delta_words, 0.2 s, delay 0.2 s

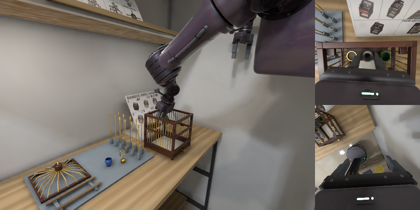R 462 -41 909, 0 100 0, 86 0 51, 110. L 27 328 866, -26 93 25, 69 0 72, 39. Base. Camera 487, 1 27 96, 100 -4 0

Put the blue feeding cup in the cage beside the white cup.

R right 0 L right 13 up 54 near 10 B500500500
